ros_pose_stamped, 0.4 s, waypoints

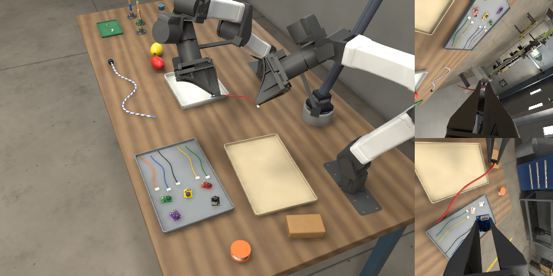R 383 68 241, -4 67 -74, 8 74 67, 21. L 289 136 235, 87 -15 -47, 47 56 68, 11. Camera 643 844 834, -21 -70 -68, -95 30 -2
right_pose: {position: {x: 0.3833, y: 0.0681, z: 0.2411}, orientation: {x: -0.029, y: -0.932, z: -0.360, w: 0.035}}
right_gripper: {position: 0.0207}
left_pose: {position: {x: 0.2893, y: 0.1359, z: 0.2347}, orientation: {x: 0.434, y: 0.741, z: 0.178, w: 0.480}}
left_gripper: {position: 0.0108}

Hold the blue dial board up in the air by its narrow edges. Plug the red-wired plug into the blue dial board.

right_pose: {position: {x: 0.3501, y: 0.0983, z: 0.2216}, orientation: {x: -0.161, y: -0.911, z: -0.342, w: 0.169}}
right_gripper: {position: 0.0158}
left_pose: {position: {x: 0.2276, y: 0.0918, z: 0.2651}, orientation: {x: 0.404, y: 0.682, z: 0.136, w: 0.595}}
left_gripper: {position: 0.0066}
